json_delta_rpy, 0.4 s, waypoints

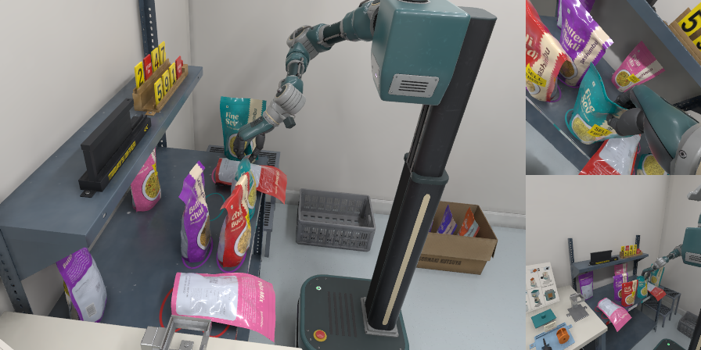R 421 -26 192, 5 1 -100, 97 24 5, 0, tips 18 46 122, 21 62 127, 4 62 126, -12 66 121, -27 83 109. Base. Camera 317 1054 850, 5 -83 -55, -99 -9 5

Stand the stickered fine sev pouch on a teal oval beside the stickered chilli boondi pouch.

{"arm": {"position": {"x": -0.8, "y": -0.3, "z": 0.1}, "grip": 0.29, "thumb": {"thumb_x": -4.1, "thumb_y": -27.0, "thumb_z": 2.7}, "index": {"index_x": -0.7, "index_y": 6.5, "index_z": -2.3}, "middle": {"middle_x": 0.0, "middle_y": 7.2, "middle_z": -1.1}, "ring": {"ring_x": -0.5, "ring_y": 2.8, "ring_z": 0.0}, "little": {"little_x": -0.8, "little_y": -10.7, "little_z": 0.8}}, "base": {"forward": 0.0, "left": 0.2, "turn_left": 0.0}}
